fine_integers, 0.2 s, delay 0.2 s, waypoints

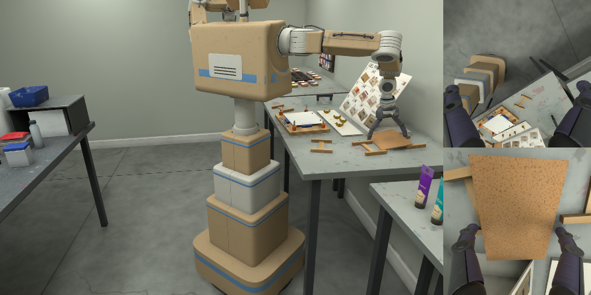R 329 -544 841, 8 -10 -99, -65 75 -12, 126, tips 0 -77 145, 0 77 145. L 391 428 1130, 0 0 -100, 98 18 0, 126, tips 0 101 127, 0 -103 129. Base. Camera -1124 -948 1412, 65 65 -40, 68 -73 -6
32929,-54385,84109,-10731,29040,-1824,12610,0,-7739,14455,0,7669,14463,39063,42798,113011,-20070,-24149,16,12610,0,10107,12650,0,-10270,12868,0,0,0

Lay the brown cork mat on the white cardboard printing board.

32920,-54303,84049,-10733,29003,-1931,12187,0,-7039,14555,0,6769,14663,39039,42765,113037,-20082,-24160,23,12610,0,10173,12587,0,-10231,12822,14,-7,2
